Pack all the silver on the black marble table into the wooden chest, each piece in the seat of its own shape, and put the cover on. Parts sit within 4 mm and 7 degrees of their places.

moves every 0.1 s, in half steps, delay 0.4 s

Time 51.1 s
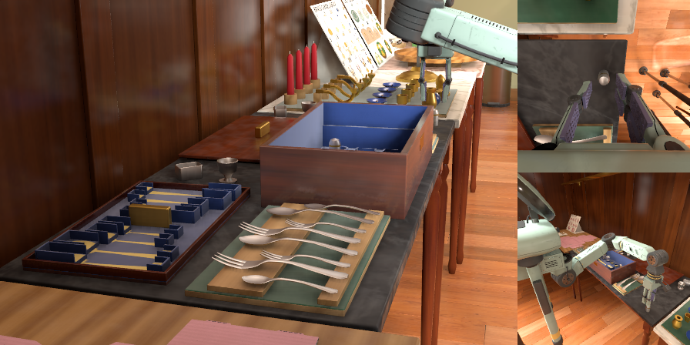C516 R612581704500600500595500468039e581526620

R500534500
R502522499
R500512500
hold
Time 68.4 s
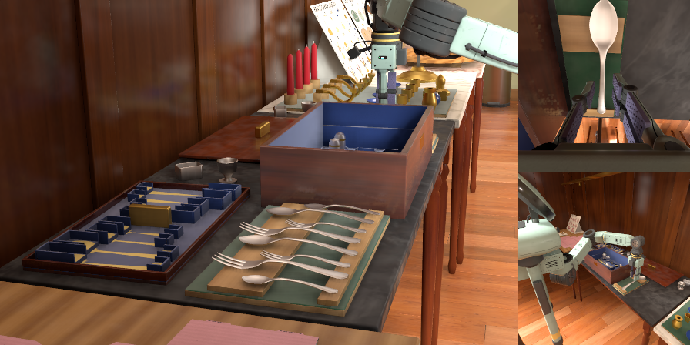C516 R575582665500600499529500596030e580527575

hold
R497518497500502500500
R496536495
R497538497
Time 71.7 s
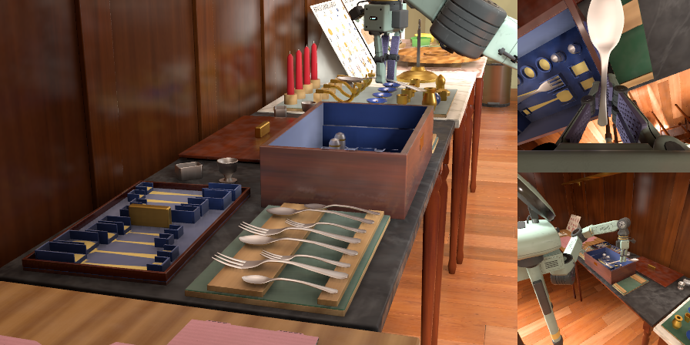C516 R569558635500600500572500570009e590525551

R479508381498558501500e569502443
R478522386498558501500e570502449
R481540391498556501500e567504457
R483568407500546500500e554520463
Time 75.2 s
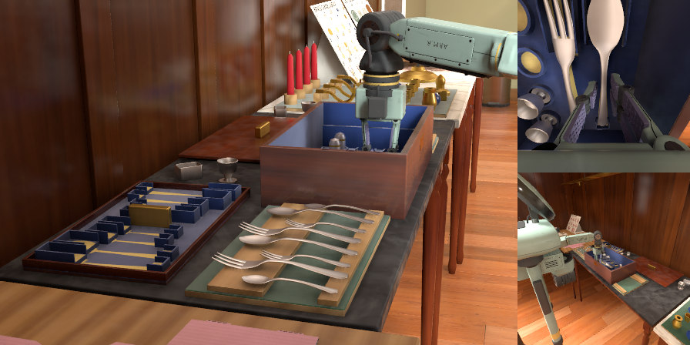C516 R557590573500600500595500470022e625540515

R500402500
R500408500
R500430500
R500452500
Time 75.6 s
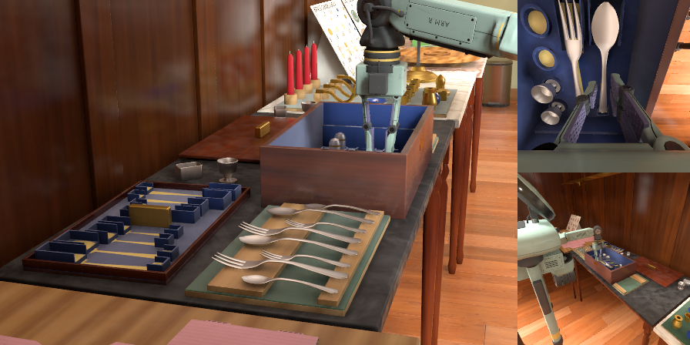C516 R557577573500600500595500470022e625535516

R500478500
hold
hold
hold
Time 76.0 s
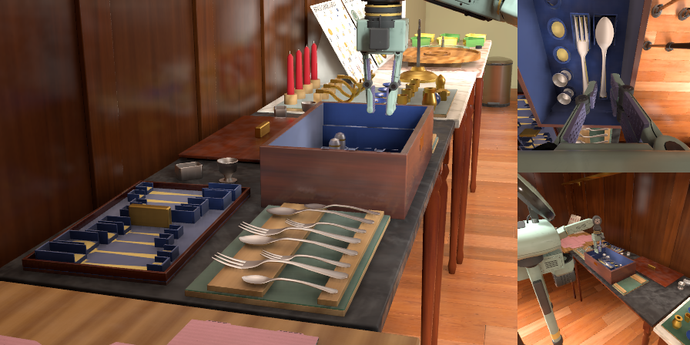C516 R558560573500600500595500470022e625526519

hold
R500500500
B504496501
B510488503
B518480506
B524473508
B529468510
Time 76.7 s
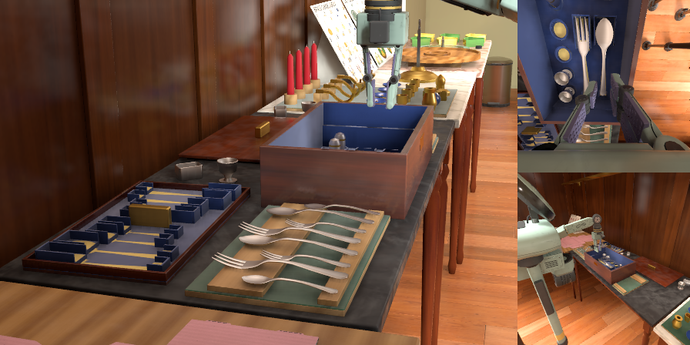C516 R558558573500600500595500470022e625525520

B532464511
B533463511
B533464510
B531466510
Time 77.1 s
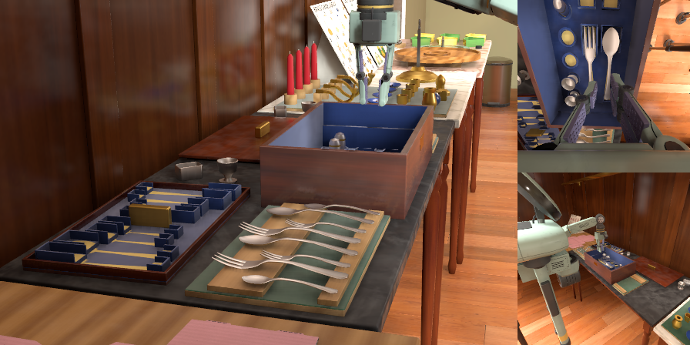C516 R554558580500600500596500471022e622525528

B527470509
B521476507
B514484504
B507493502
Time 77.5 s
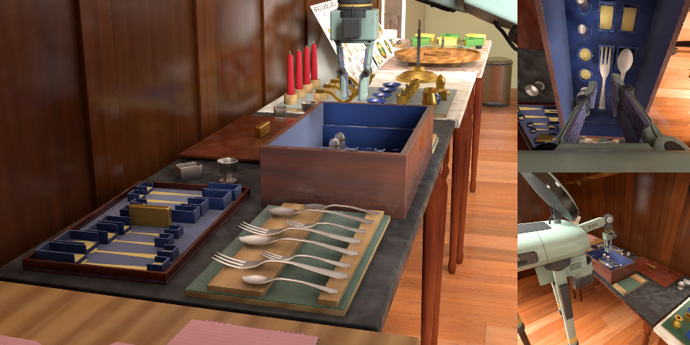C516 R547558595500600500597500475022e617525545

hold
hold
hold
hold
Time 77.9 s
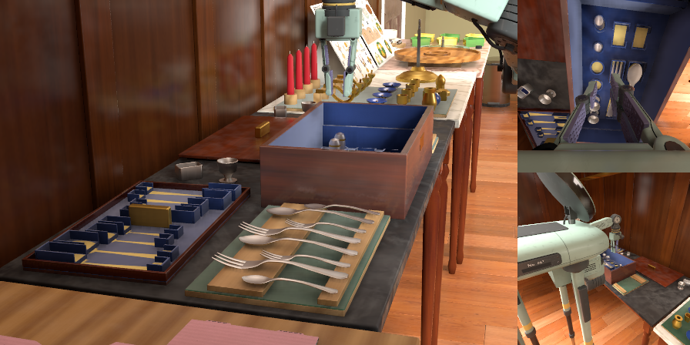C516 R542558606500600500597500477022e612525557

hold
R472500492500502500533
R442500484
R412502477500504500500
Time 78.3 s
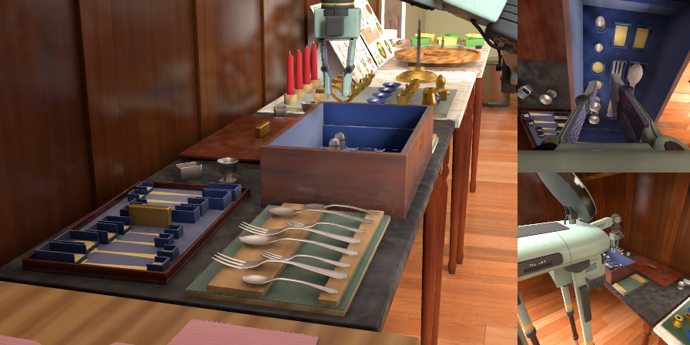C516 R541558605500600500597500477022e612525557

R396500472500506500500
R382500470500506500500
R380502470499506503500
R382510470499506503500
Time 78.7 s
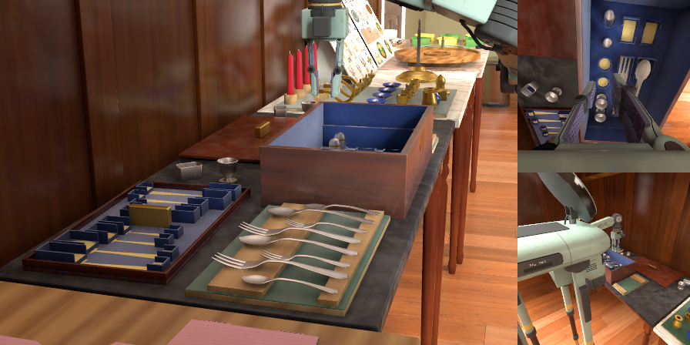C516 R533558603500600500597500476031e608525558

R389524470499506503500
R400552472497506503500
R417578479
R447586486497502505500
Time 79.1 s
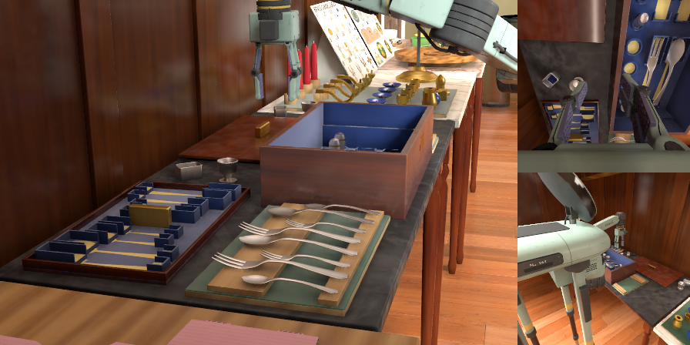C516 R509558597501600501596499471055e591526569

R472580492499502504500
R489554497
R496528499
R500510500
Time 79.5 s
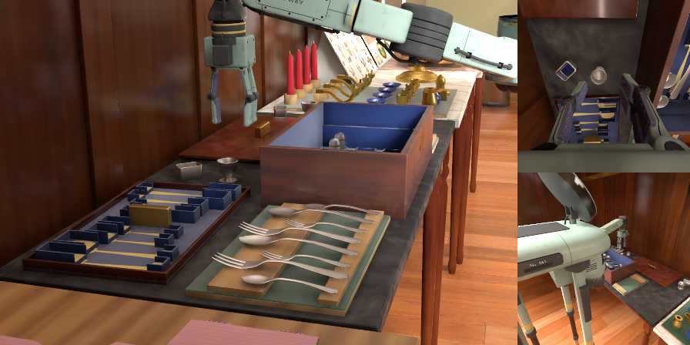C516 R489571592502600500595499468055e576531582

R500506500
hold
hold
hold
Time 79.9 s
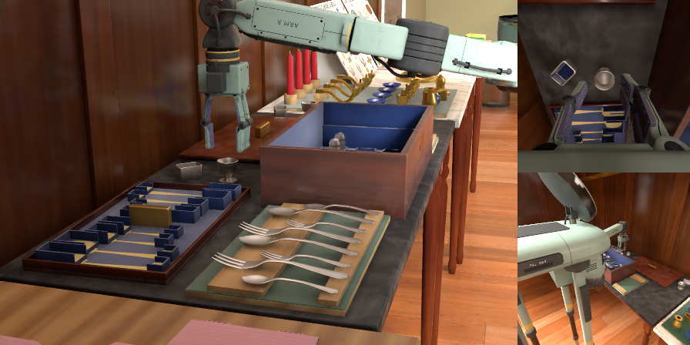C516 R487581591500600500595500468055e575537581

R502520499
R504540499
R501540497
R500530500
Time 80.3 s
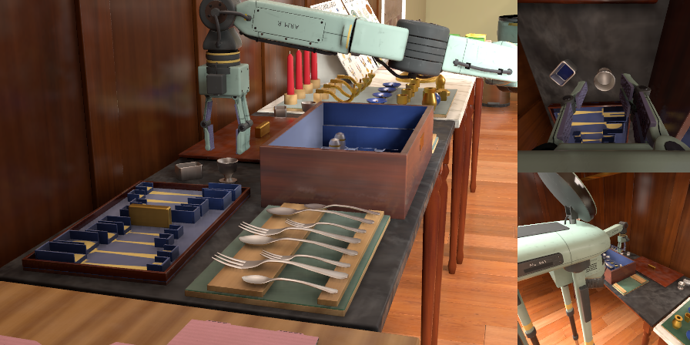C516 R487581591500600500595500468055e575538580

R501514502
R500504500
hold
R500500500500500500479
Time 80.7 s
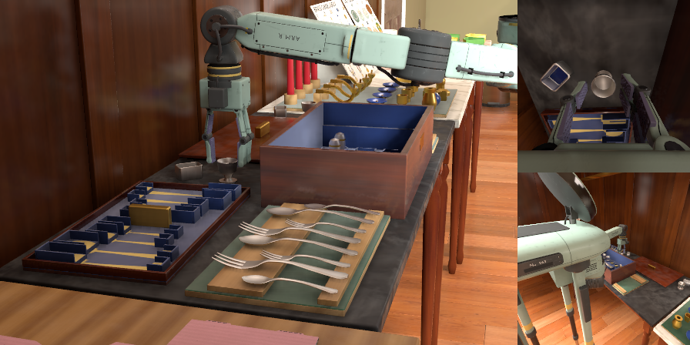C516 R487588591500600500595500468055e576541578

hold
R500502500
hold
hold
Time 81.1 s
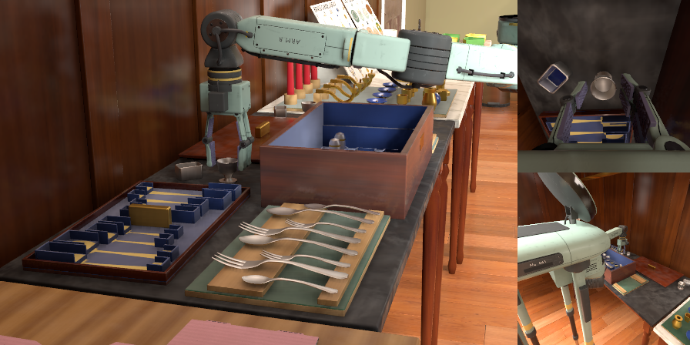C516 R487589591500600500595500468055e576542578

hold
hold
R500500500500500500495
hold
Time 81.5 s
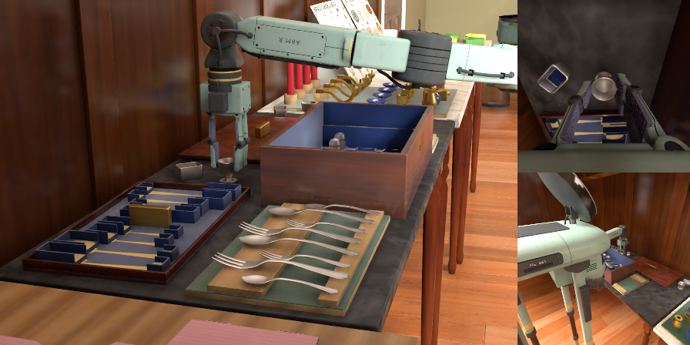C516 R487590591500600500595500468039e576542578

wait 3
R500486500
R500468500
R503438501
R508412504
R516392505
R528384508
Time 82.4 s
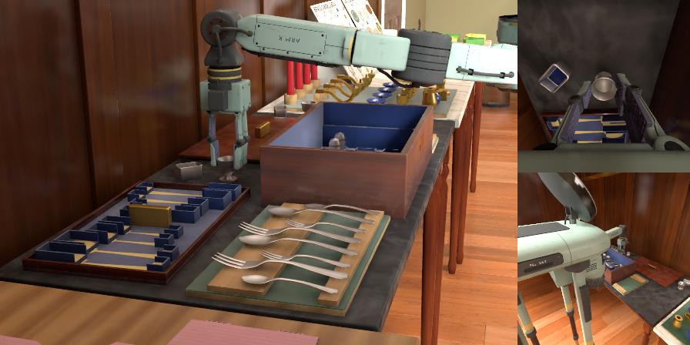C516 R487588591500600500595500468038e576541578

R547388514
R563398519
R585422526
R601450530
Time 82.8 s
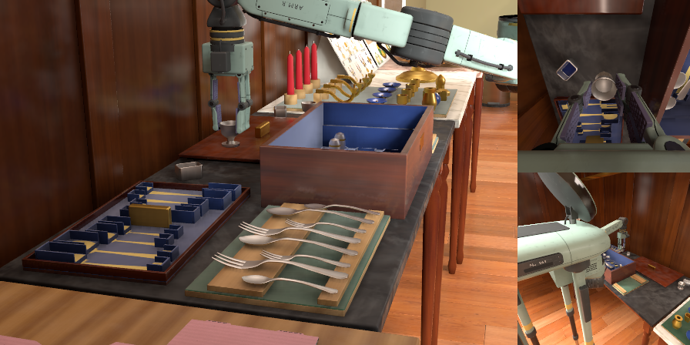C516 R489571591500600500595500468038e576533581

R615480533
R615508533
R601544530
R589576527
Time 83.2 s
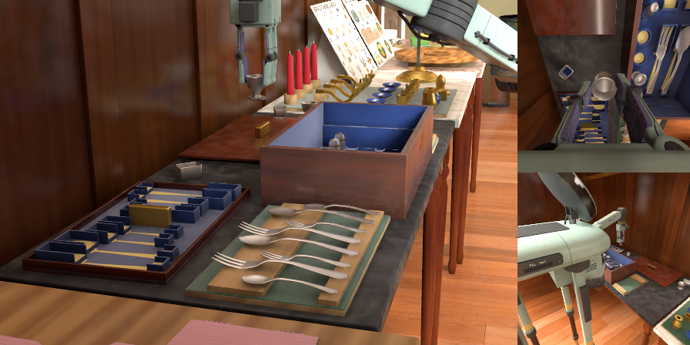C516 R505549596499600499595501468038e585522577

R563598519
R542612513
R524608509
R512588504
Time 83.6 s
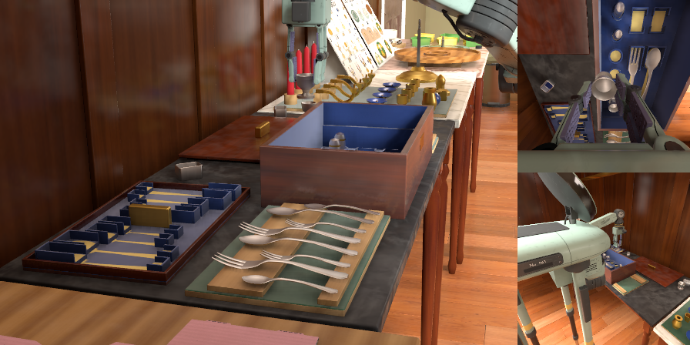C516 R528553603498600499595501468038e602522563

R504556501
R502528499
R500510500
R501504502
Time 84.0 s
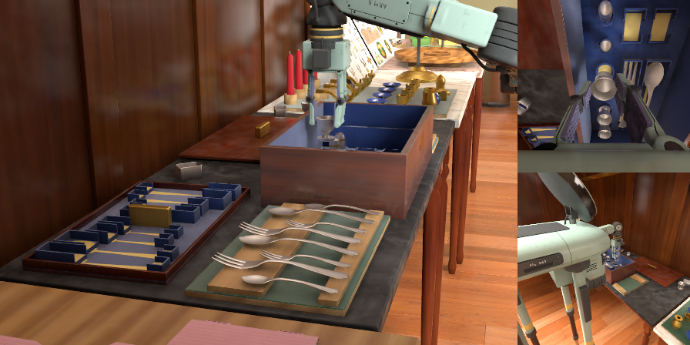C516 R536575605500600500595500468038e609533556

hold
hold
R500500500
hold
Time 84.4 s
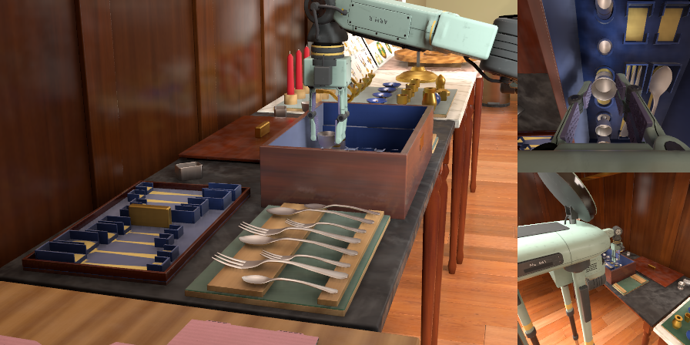C516 R537581605500600500595500468038e609537554

R500502500
R500506500
R502512499
R502516499
R500516500
R499516498
R499514498
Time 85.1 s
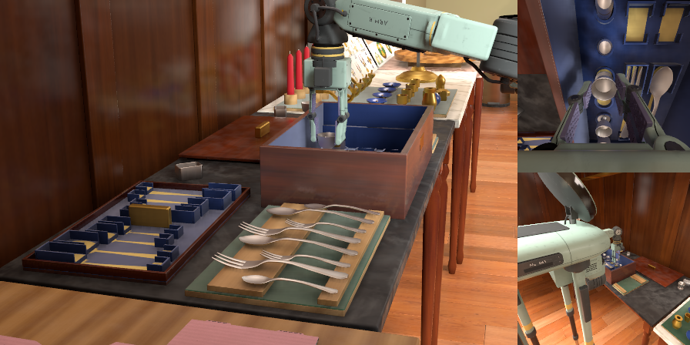C516 R537582606500600500595500468038e609537554

R500510500
hold
hold
R500500500500500500510
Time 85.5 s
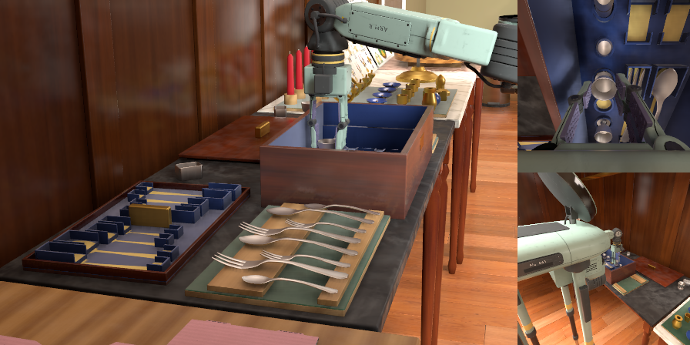C516 R537585605500600500595500468038e609539554

hold
hold
hold
hold
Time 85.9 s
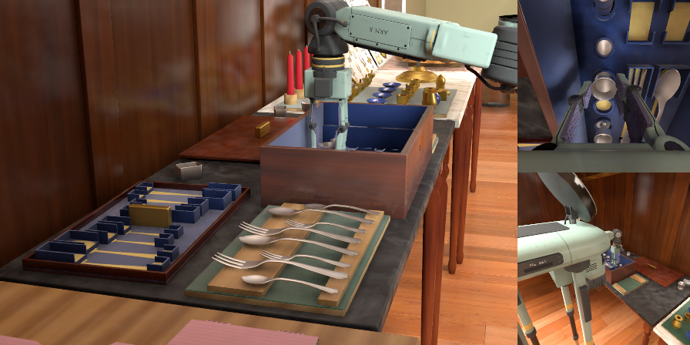C516 R537587605500600500595500468038e609539553

hold
R500468500
R499432503
R500400513
R500388532499500498507
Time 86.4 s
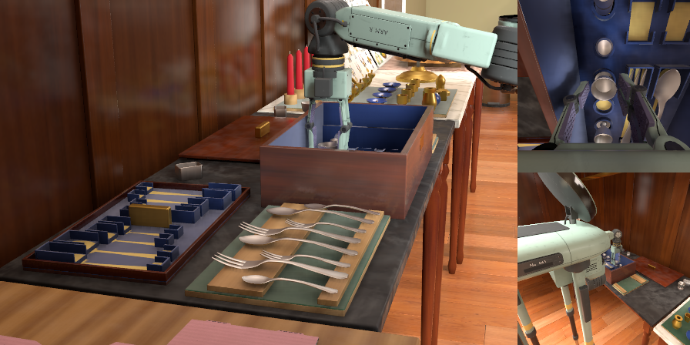C516 R537587605500600500595500468048e609539553

R499402566
R499428597
R499462618
R501486628
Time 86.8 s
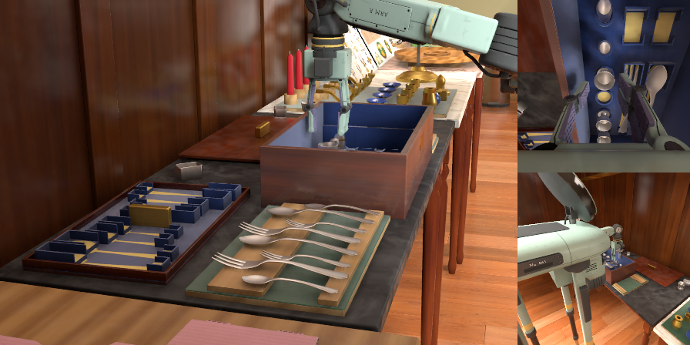C516 R537577606500600500595500468048e609533555

R499500629
R500502633e439472569
R499500631
R499500629
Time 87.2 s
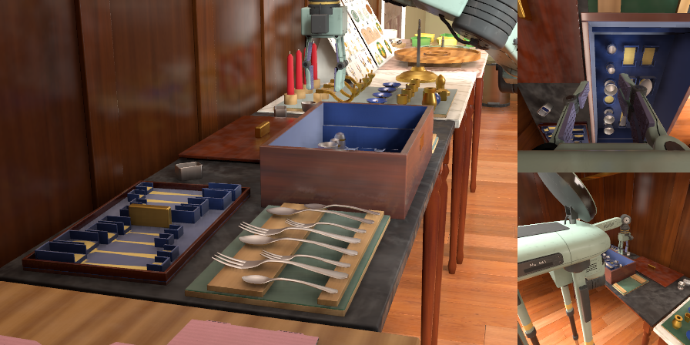C516 R537558626500600499595500468050e598522565

R498500632e428510587
R498502633e430516593
R500502633
R500502633
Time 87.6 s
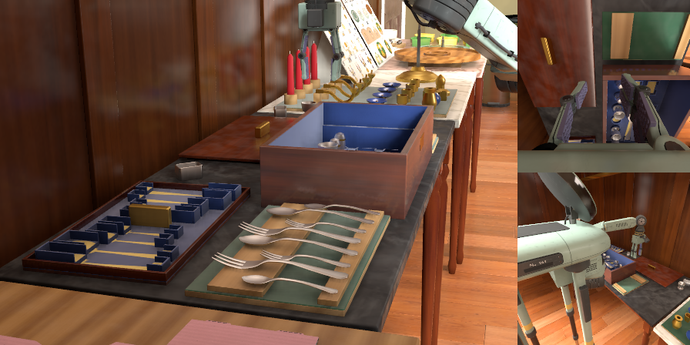C516 R537557654501600499595499468055e585516581

R499502631
R498502632
R497508630
R498520627
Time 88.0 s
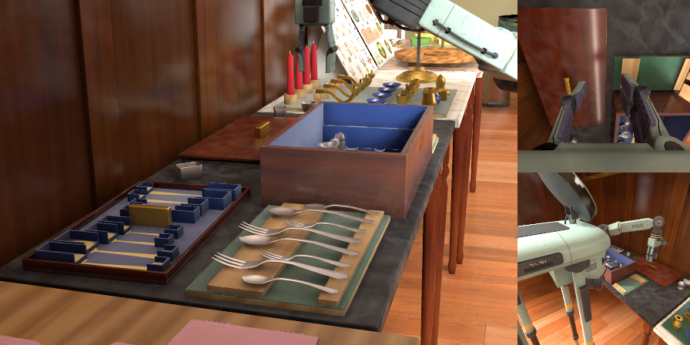C516 R537558683501600499595499468055e571516602

R498550613
R497578592
R498594562
R497588530
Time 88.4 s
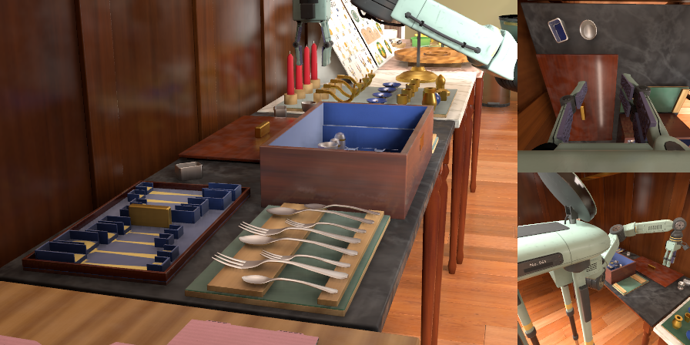C516 R537558711501600499595499468055e564516628

R499560509
R498530501
R497512499501502502500
R499506498
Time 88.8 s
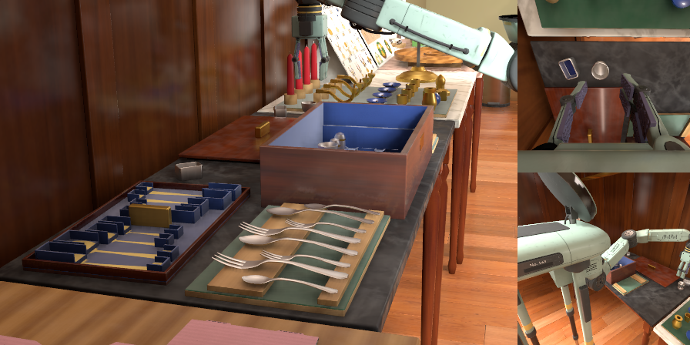C516 R537573731501600499595499468055e561523646

hold
hold
hold
R497520499
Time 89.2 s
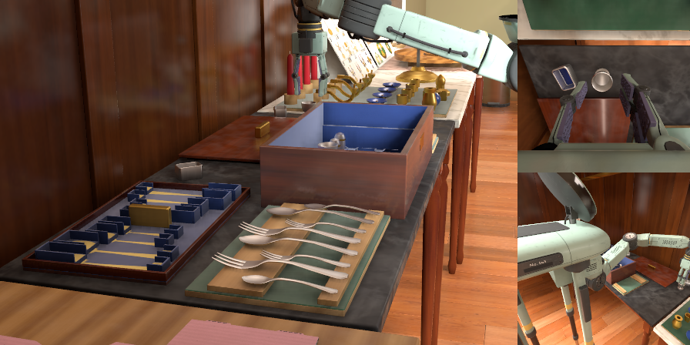C516 R537581733500600499595500467055e560527646

R497540497
R497542499
R500530500
R502514499
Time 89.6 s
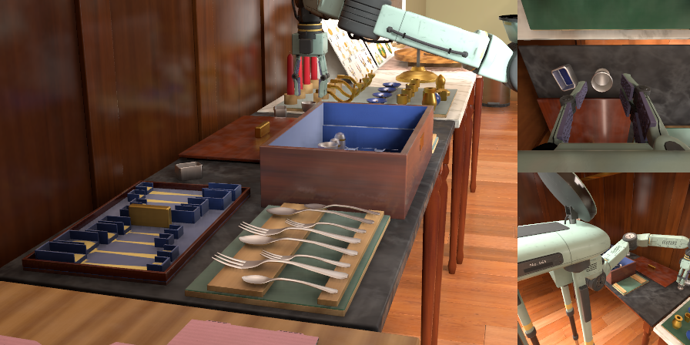C516 R537582732500600499594500467055e560527646

hold
hold
R500500500502500499479
hold
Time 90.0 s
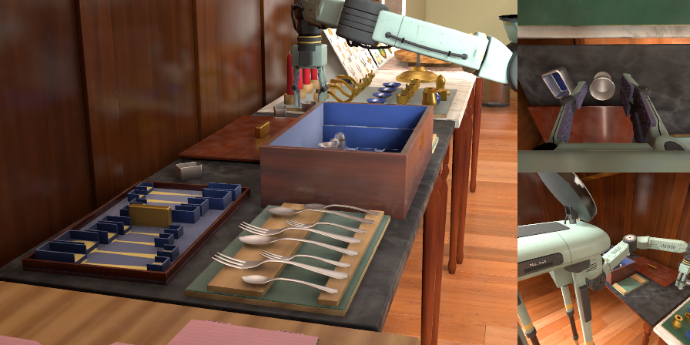C516 R536590732500600499594500467055e559531645

hold
R500500500
hold
hold
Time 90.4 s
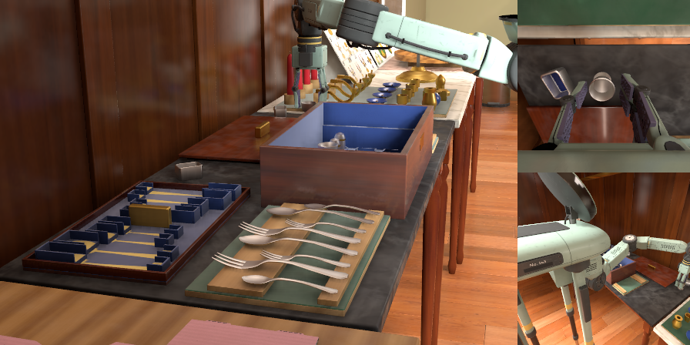C516 R536590732500600500594500467053e558531645

hold
R500500500498500501494
hold
hold
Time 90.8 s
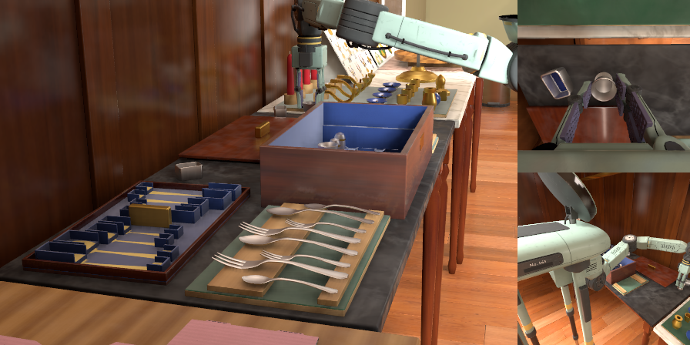C516 R536590732500600500594500467039e558531644

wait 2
R500486500
R499466498
R500434494
R499410484
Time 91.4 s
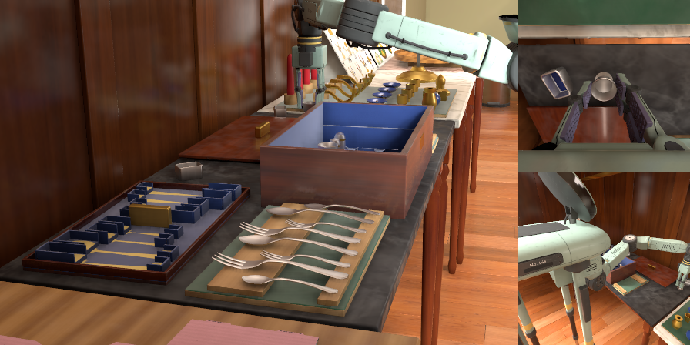C516 R536590732500600499594500467038e558531645

R499394465
R498394444
R497408417
R497434398
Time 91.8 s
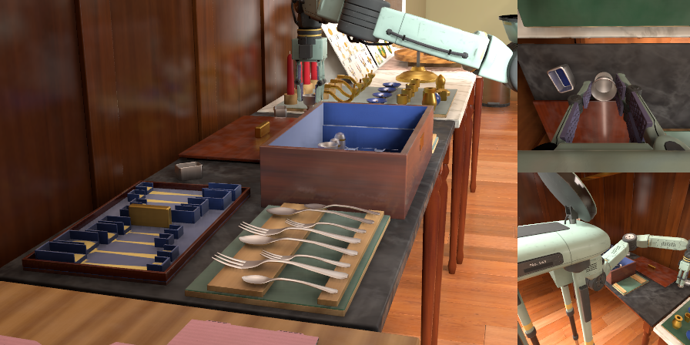C516 R536585732500600499594500467038e560527645

R496456381
R497476377
R495490373
R495498373
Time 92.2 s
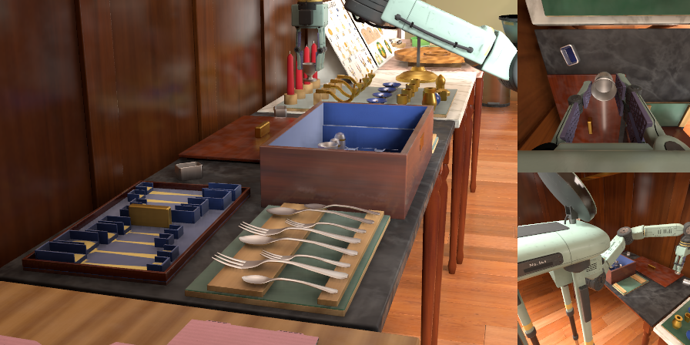C516 R536561720499600500594501467038e563517635

R497502370
R497502372
R496502368
R494502369
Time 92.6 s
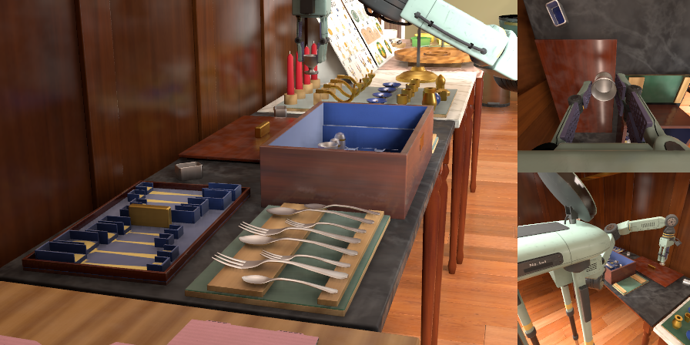C516 R535554693499600500594501467038e568514612

R495500371
R496502368e559516423
R497500370
R495500373
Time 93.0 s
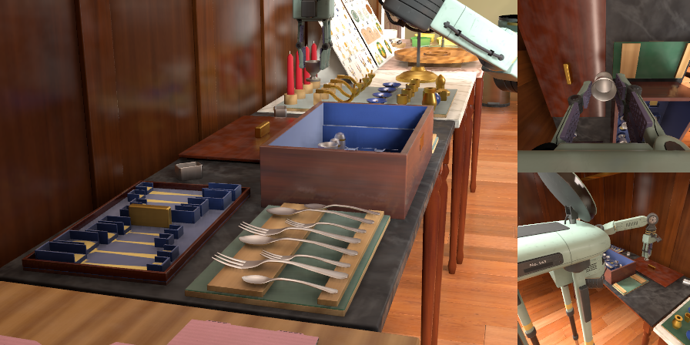C516 R534554665499600500594501467038e577517589

R495502371
R497506372e569498454
R497518370e572496457
R496534381e558520459
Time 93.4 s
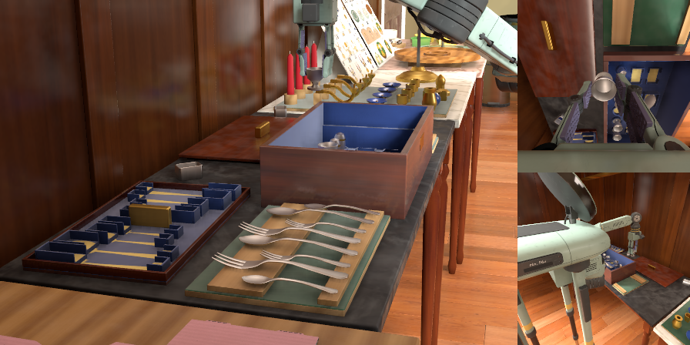C516 R533554638500600500594500467038e589521573

R494566401e545532464
R497590421e543524471
R498596450e532526477
R499586477e517536482
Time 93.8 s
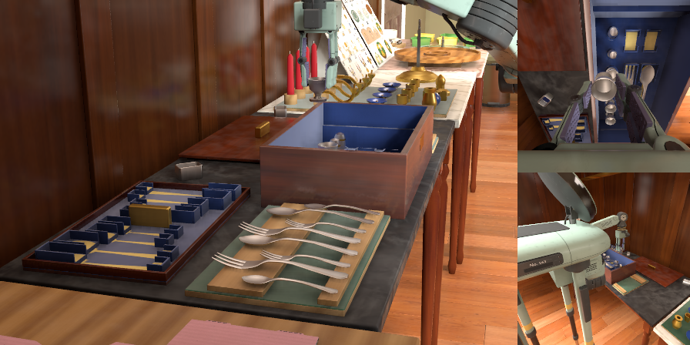C516 R533555609500600500594500467038e603523562

R499558492e507526489
R501528497
R500508500
R501504502
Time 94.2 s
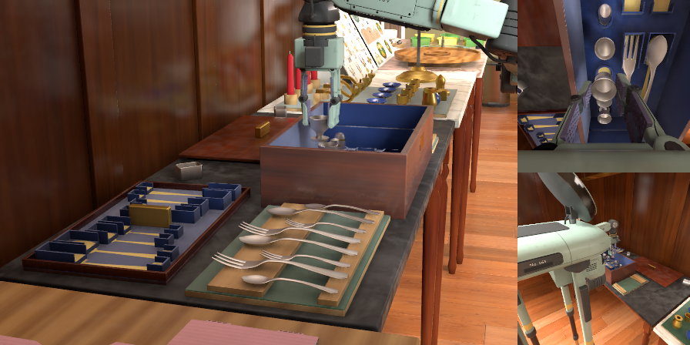C516 R532573592500600500594500467038e612530555

hold
R500500500
hold
hold
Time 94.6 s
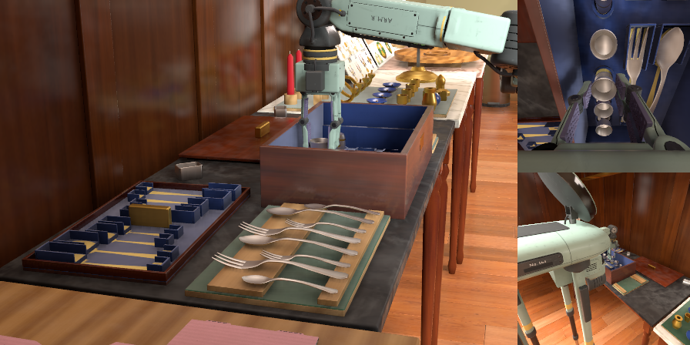C516 R532581591500600499594500467038e613534553

R501506502
R501512502
R500516500
R500518500
R500518500
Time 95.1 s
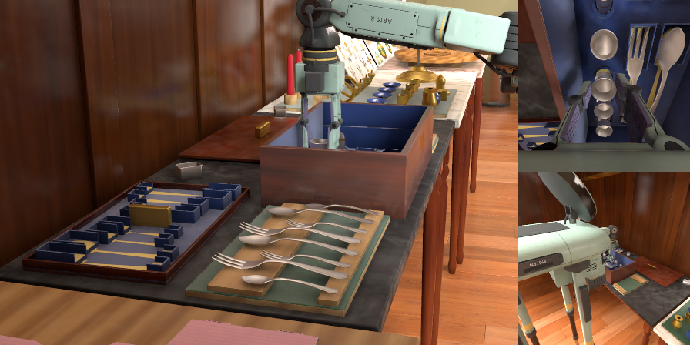C516 R532581591500600499594500467038e613534553

R500516500
hold
R500502500
hold
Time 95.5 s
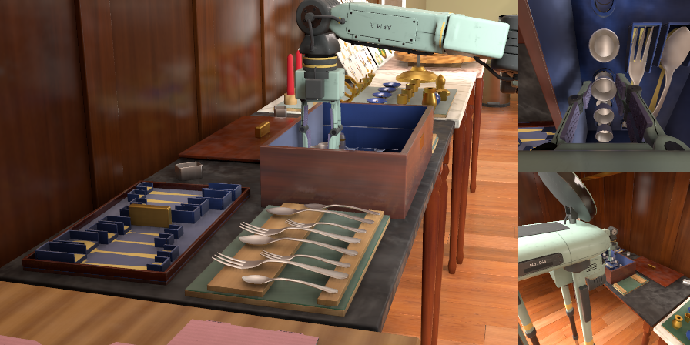C516 R532585591500600499594500467038e613535553

hold
R500500500500500500510
hold
hold
hold
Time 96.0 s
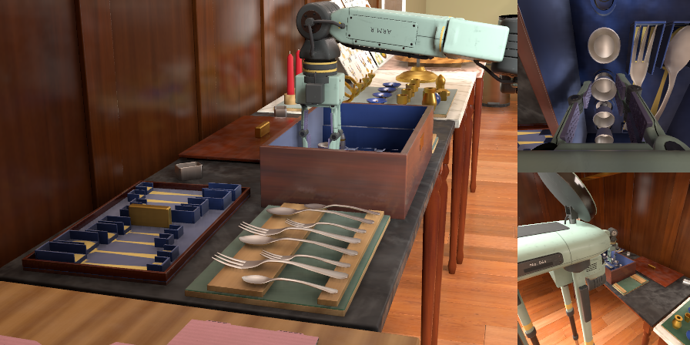C516 R532587591500600499594500467038e613536553

hold
hold
R500468500
R500434500
